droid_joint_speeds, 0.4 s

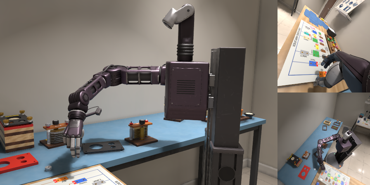R joints 91 1 -108 82 113 -38 -31, 425 194 104, -1 1 -100, -16 99 1, 34, tips 13 17 104, 20 64 105, 6 64 105, -8 34 55, -18 33 50. Torso joints 651. Base. Camera 82 1022 455, 14 -98 -15, -99 -15 1

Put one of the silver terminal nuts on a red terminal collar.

[-0.18, -0.12, -0.06, -0.93, 0.11, 0.03, 0.05, 0.51, 0.000, -0.020, 0.003, 0.001, 0.008, 0.000, 0.000, 0.007, 0.003, 0.000, 0.000, 0.003, 0.000, 0.000, 0.003, -0.001, 0.000, 0.001, 0.001]
